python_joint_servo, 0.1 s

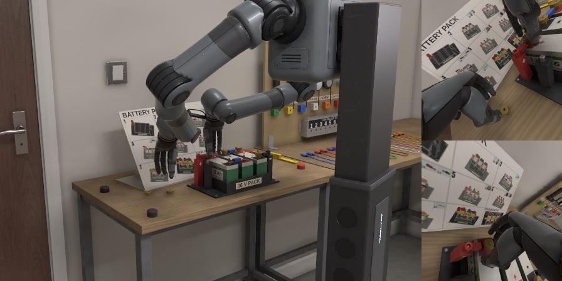R joints 31 23 -72 97 7 -107 125, 470 -58 125, -1 0 -100, 60 -80 0, 45, tips 17 16 124, 26 78 124, 6 77 125, -15 77 121. L joints 32 52 -75 99 18 -32 48, 512 113 79, 0 0 -100, -82 57 0, 34, tips 17 -23 123, 26 -72 125, 6 -74 124, -15 -74 121. Torso joints 837. Base. Camera -563 1270 538, 60 -77 -22, -79 -61 0
right.servo_j([0.546, 0.398, -1.249, 1.687, 0.125, -1.863, 2.184])
right.gripper.move(0.045)
right.move_thumb(0.017, 0.016, 0.124)
right.move_index(0.026, 0.078, 0.124)
right.move_middle(0.006, 0.077, 0.125)
right.move_ring(-0.015, 0.077, 0.121)
left.servo_j([0.551, 0.899, -1.309, 1.731, 0.321, -0.562, 0.838])
left.gripper.move(0.034)
left.move_thumb(0.017, -0.023, 0.123)
left.move_index(0.026, -0.072, 0.125)
left.move_middle(0.006, -0.074, 0.124)
left.move_ring(-0.015, -0.074, 0.121)
torso.move(0.837)
base.move(0.000, 0.000, 0.000)

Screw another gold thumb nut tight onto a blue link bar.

right.servo_j([0.543, 0.439, -1.225, 1.767, 0.125, -1.895, 2.147])
right.move_index(0.027, 0.078, 0.124)
right.move_middle(0.006, 0.078, 0.125)
left.servo_j([0.447, 0.798, -1.225, 1.655, 0.160, -0.637, 0.971])
left.gripper.move(0.036)
left.move_thumb(0.016, -0.020, 0.123)
left.move_index(0.026, -0.074, 0.124)
left.move_middle(0.006, -0.074, 0.125)
